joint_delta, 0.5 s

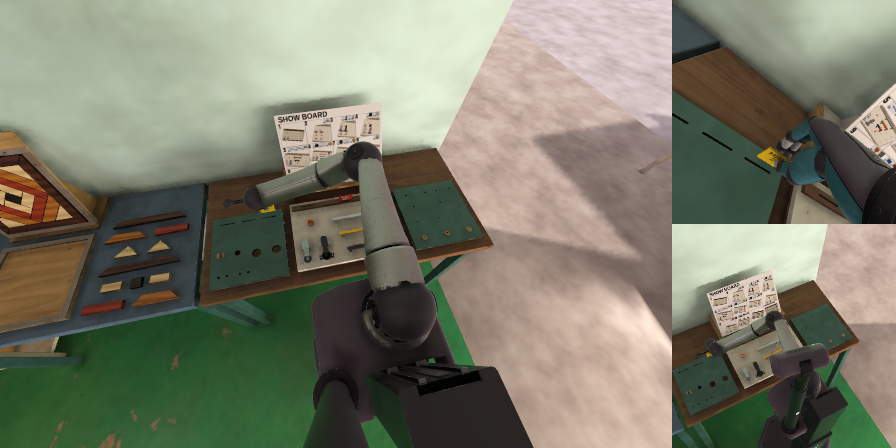R joints 2 86 63 83 56 -62 -82, 590 314 957, 0 0 -100, 100 1 0, 0, tips 15 40 124, 24 53 125, 7 53 125, -10 41 58, -22 41 52. Torso joints 879. Base. Head -12 60. Camera 9 142 1748, 49 -10 -87, -20 -98 0

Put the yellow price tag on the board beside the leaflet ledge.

R652445494639448527512501t503519492i497491496m498491495r500501499l500500500 T503
